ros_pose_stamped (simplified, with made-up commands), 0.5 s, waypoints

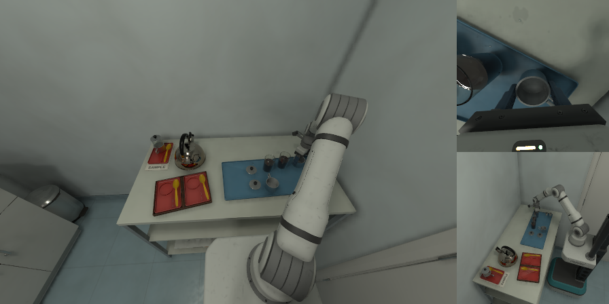R 577 -311 880, 0 0 -100, 57 -82 0, 65. Base. Camera 4 145 1571, 69 -4 -72, -6 -100 0
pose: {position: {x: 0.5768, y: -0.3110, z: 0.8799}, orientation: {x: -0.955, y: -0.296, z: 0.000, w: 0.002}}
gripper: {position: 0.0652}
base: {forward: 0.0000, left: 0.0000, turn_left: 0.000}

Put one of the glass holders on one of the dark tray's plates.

pose: {position: {x: 0.5748, y: -0.2984, z: 0.9485}, orientation: {x: -0.958, y: -0.286, z: 0.000, w: 0.002}}
gripper: {position: 0.0573}
base: {forward: 0.0001, left: 0.0000, turn_left: 0.000}
